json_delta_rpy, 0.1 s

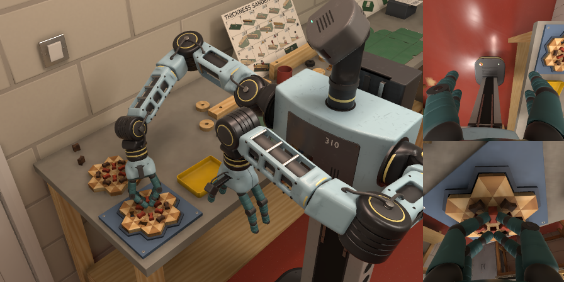R 369 -381 53, 14 33 -93, -87 50 5, 6, tips 19 -11 130, 19 11 131, -19 8 130, -19 -8 130. L 345 -51 245, 0 0 -100, 0 -100 0, 112, tips 19 66 131, 19 -66 131, -19 -66 131, -19 66 131. Base. Camera 880 444 1001, -54 -58 -61, -71 70 -3

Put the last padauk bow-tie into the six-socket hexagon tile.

{"right": {"position": {"x": 0.4, "y": 0.2, "z": -0.8}, "grip": 0.00}}
